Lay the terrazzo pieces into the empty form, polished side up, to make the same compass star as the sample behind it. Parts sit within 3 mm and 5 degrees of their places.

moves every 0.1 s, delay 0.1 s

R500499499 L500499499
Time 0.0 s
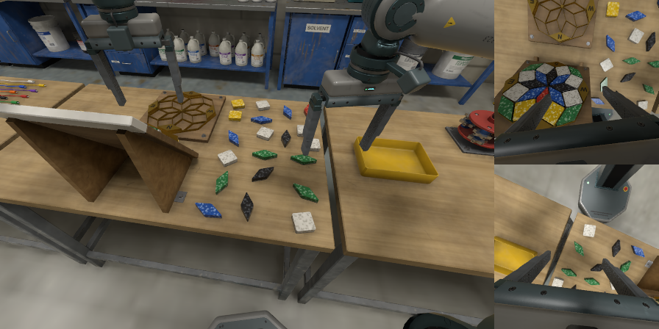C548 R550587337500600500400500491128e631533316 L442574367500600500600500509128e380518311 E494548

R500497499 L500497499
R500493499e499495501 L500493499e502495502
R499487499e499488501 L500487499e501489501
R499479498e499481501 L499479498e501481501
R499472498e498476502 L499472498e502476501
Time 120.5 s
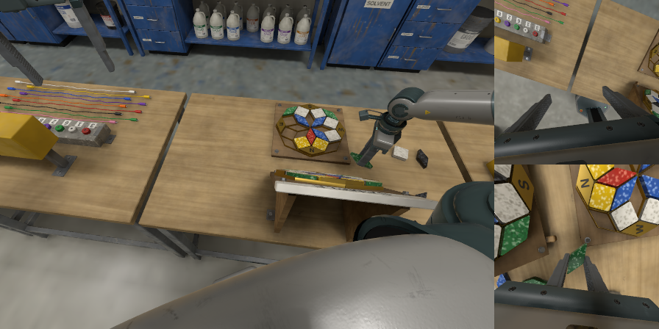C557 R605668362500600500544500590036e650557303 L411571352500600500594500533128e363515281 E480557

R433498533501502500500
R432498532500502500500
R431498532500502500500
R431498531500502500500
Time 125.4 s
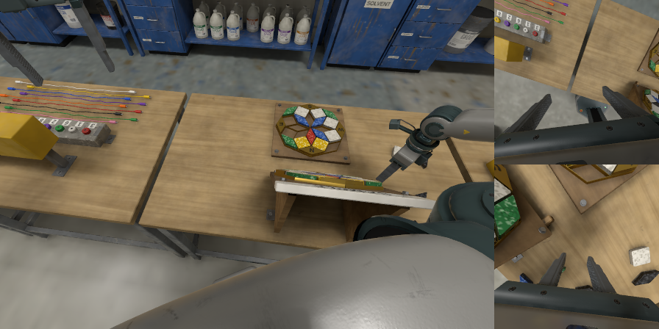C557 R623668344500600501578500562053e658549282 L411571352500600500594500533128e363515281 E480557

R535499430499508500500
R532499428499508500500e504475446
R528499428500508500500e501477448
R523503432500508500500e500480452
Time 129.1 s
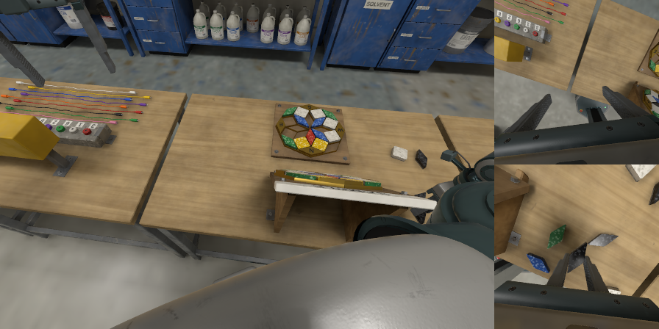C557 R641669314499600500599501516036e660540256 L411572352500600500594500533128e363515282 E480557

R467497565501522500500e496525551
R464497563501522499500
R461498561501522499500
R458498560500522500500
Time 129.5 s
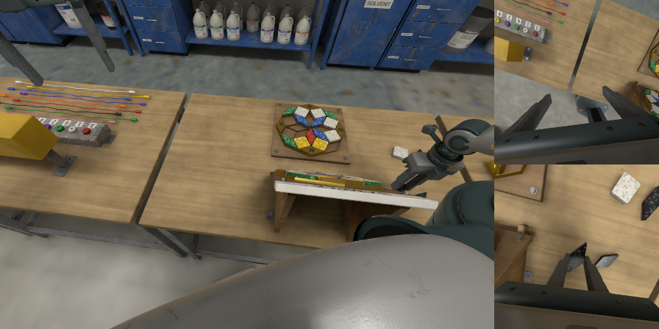C557 R631668334500600500600500492036e660547271 L411571352500600500594500533128e363515282 E480557

R456498558501522500500
R454498557501522500500
R453498555501522500500
R451498555501522500500
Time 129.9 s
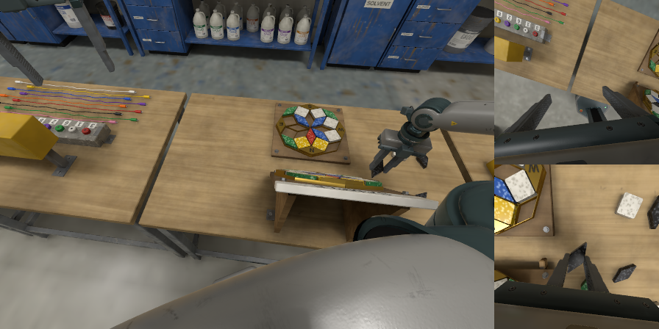C557 R620668351500600500596500471036e656553290 L411571352500600500594500533128e363515281 E480557

R450498553500522500500
R449498552500522500500e466515560
R448498551500522500500e463511559
R448498551501522500500
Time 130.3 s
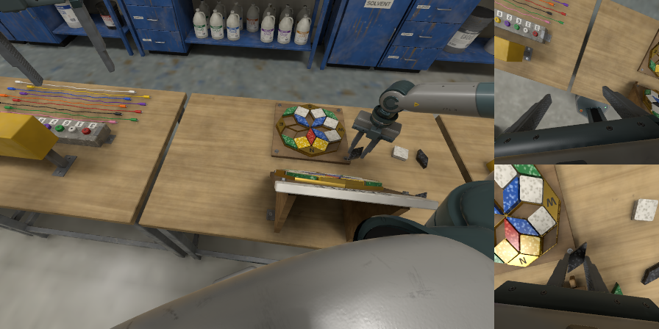C557 R603668370500600500584500447036e647558308 L411571351500600500594500533128e363515281 E480557

R447498550501522500500
R446497549501522500500
R445498548501522500500
R445498547501522500500
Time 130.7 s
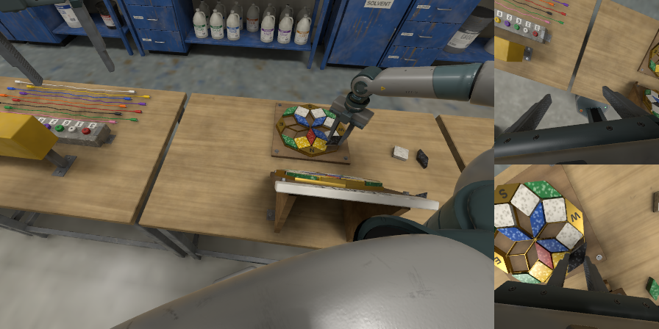C557 R587668387500600500569500428036e636561324 L411571351500600500594500533128e363515281 E480557

R444498547501522500500
R445498545500522500500
R448500542500522500500
R453503536500522500500e446510534
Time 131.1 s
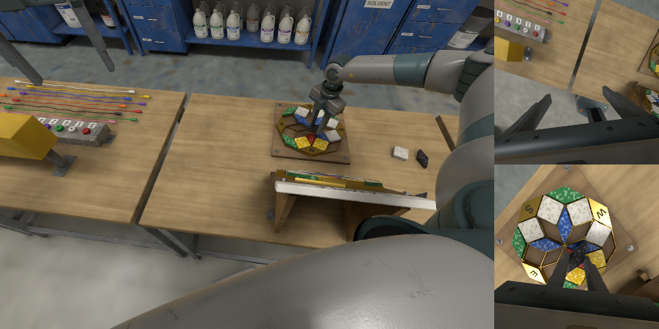C557 R570668402500600500550500413036e620565339 L411571351500600500594500533128e364515281 E480557

R463507528501521500500
R472509520501519500500
R484507512501513500500
R492504505
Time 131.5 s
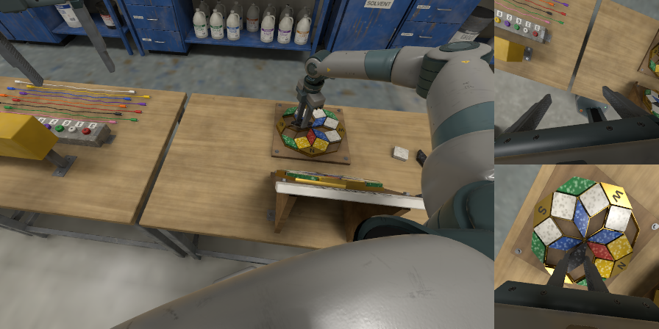C557 R559670411500600500531500405036e606568347 L411571351500600500594500533128e364515281 E480557

hold
hold
hold
hold
R499504499
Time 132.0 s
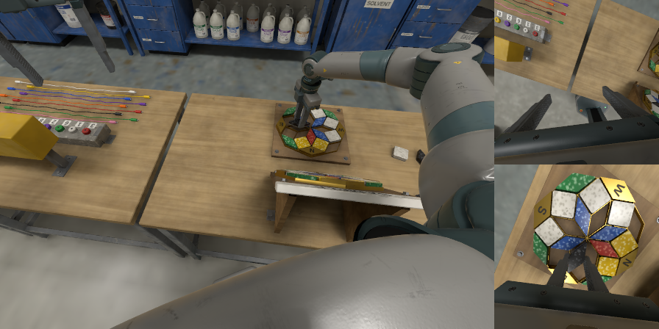C557 R557672412500600500525500403036e604569349 L411571351500600500594500533128e364515281 E480557

R499510499500501500500
R499514499
R499514499
R500511499
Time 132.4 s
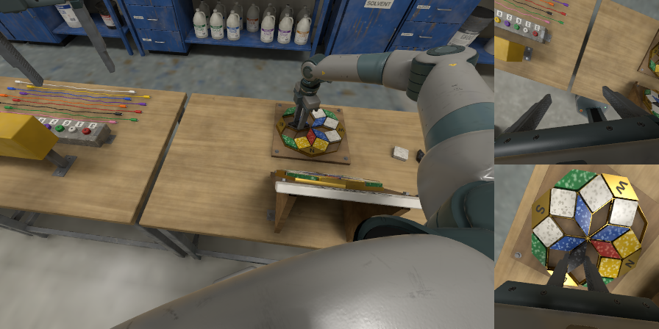C557 R557675413499600500525500403036e603571349 L411571351500600500594500533128e364515281 E480557

R500507499500500500510
R500503499500500500507
hold
hold
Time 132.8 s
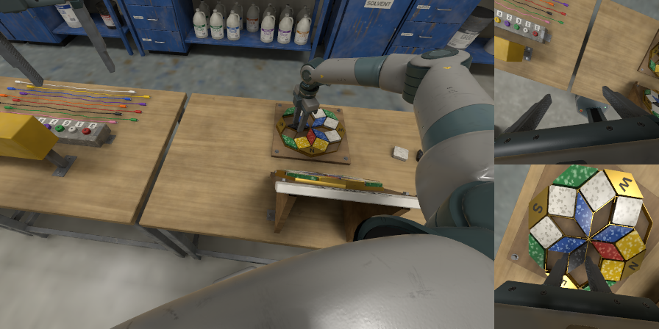C557 R557678413499600500525500403043e602573349 L411571351500600500594500533128e364515281 E480557

R500498498
R500490498
R501482498
R506477496
R514476493500502500510
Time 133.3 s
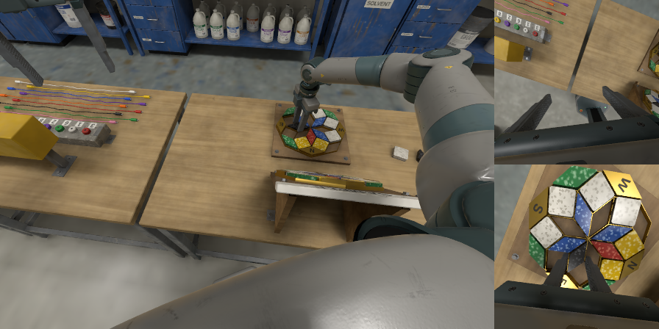C557 R557676413499600500525500403043e602572349 L411571351500600500594500533128e364515281 E480557

R526480488500503500500
R538484483500504500500
R550489476500504500500
R558492470500504500500
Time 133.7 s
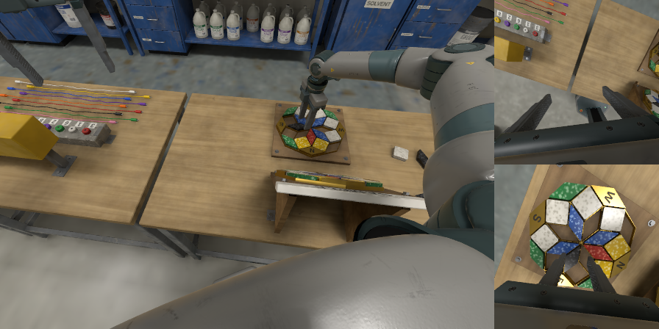C557 R564670410499600500522500402053e610568346 L411571351500600500594500533128e364515281 E480557

R562495465500504500500
R563497461
R561498458500503500500
R558499455500504500500
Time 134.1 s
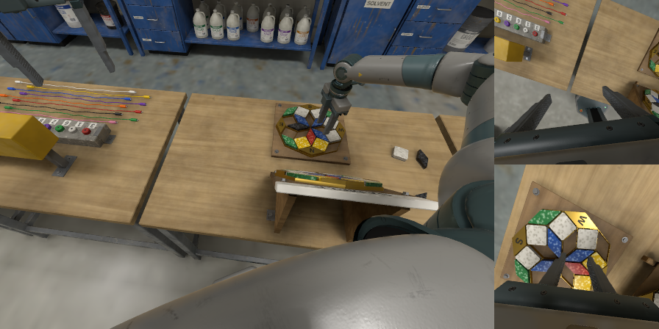C557 R582668400499600500518501402053e625565335 L411571351500600500594500533128e363515281 E480557

R556499451499504500500
R553499448499504500500
R549499445499504500500
R546499441500504500500
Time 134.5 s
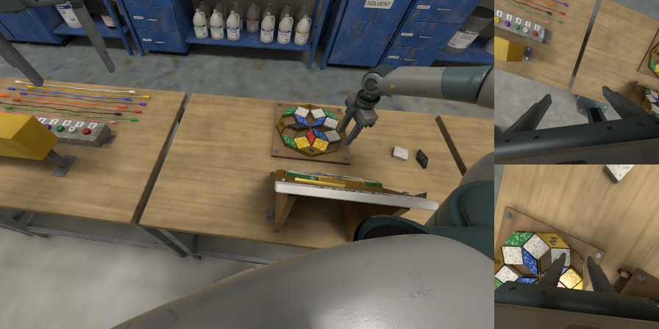C557 R600668386499600500514501401053e639562320 L411571351500600500594500533128e363515281 E480557

R541499438500504500500
R536499435500504500500
R530499432500504500500
R526499430499504500500e522483447
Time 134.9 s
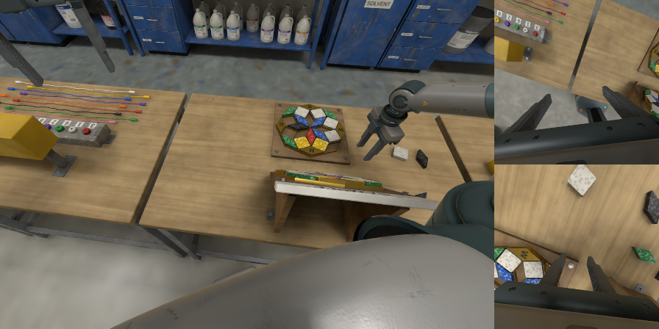C557 R614668367499600501510501400053e650557303 L411571351500600500594500533128e363515281 E480557

R520498428499504500500e520484447 Le501502502
R515498427499504500500e517485447
R509499426500504500500
R505500425500504500500
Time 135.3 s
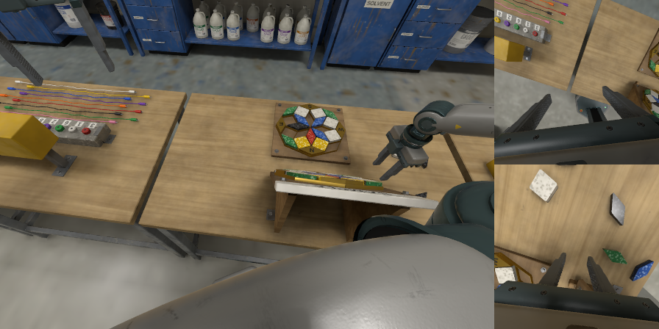C557 R621668346500600501505501400053e657551285 L411571352500600500594500533128e363515281 E480557

R500499425500504500500
R496499425499504500500e507483455
R492499425499504500500e505486456
R489500427499504500500e504487459
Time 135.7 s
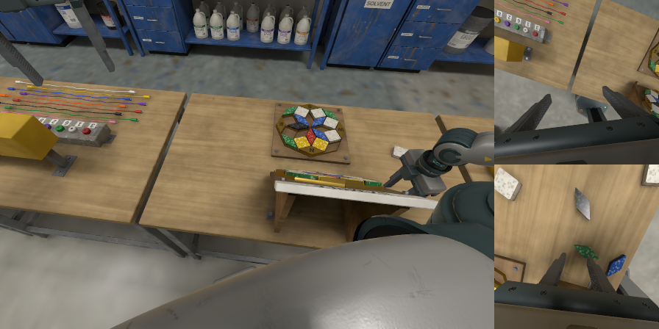C557 R622668322500600501501501400053e660545270 L411571352500600500594500533128e363515282 E480557

R487503432499504501500
R487508440500504501500
R488516452
R491520465500503500500
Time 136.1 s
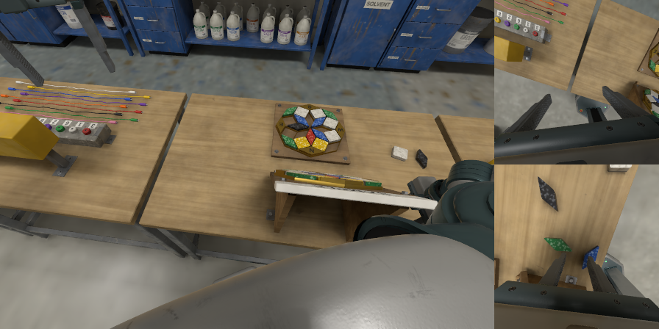C557 R618670301500600500497500400053e661542258 L411571352500600500594500533128e363515282 E480557

R494516479
R497509489
hold
hold
